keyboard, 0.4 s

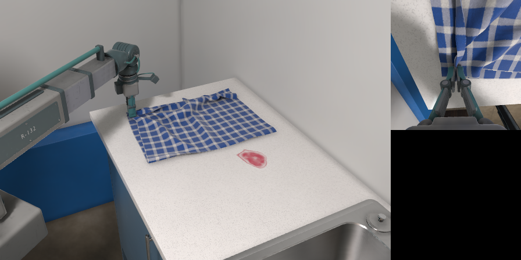R -223 799 1237, 0 100 0, 39 0 -92, 2. Base. Camera 1726, 0 58 82, 100 -1 0

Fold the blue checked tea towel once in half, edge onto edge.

> a23 r1 s12 q3 x1
